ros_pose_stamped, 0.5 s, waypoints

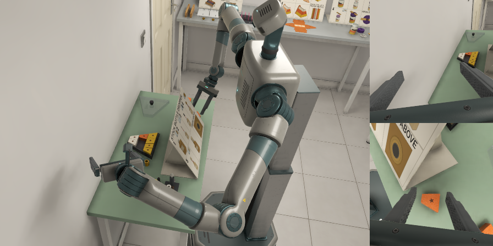R 247 -397 63, 42 37 -83, 65 -76 0, 66. L 669 322 459, 34 -81 -48, -94 -32 -12, 128. Base. Camera 522 1122 1350, -10 -73 -67, -99 9 5
right_pose: {position: {x: 0.2472, y: -0.3969, z: 0.0632}, orientation: {x: -0.898, y: -0.330, z: -0.274, w: 0.103}}
right_gripper: {position: 0.0663}
left_pose: {position: {x: 0.6690, y: 0.3220, z: 0.4593}, orientation: {x: 0.683, y: -0.524, z: 0.441, w: 0.254}}
left_gripper: {position: 0.1280}
base: {forward: 0.0000, left: 0.0000, turn_left: 0.000}

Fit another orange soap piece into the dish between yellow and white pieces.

right_pose: {position: {x: 0.2471, y: -0.3983, z: 0.0339}, orientation: {x: -0.898, y: -0.327, z: -0.277, w: 0.100}}
left_pose: {position: {x: 0.6691, y: 0.3219, z: 0.4593}, orientation: {x: 0.683, y: -0.524, z: 0.441, w: 0.254}}
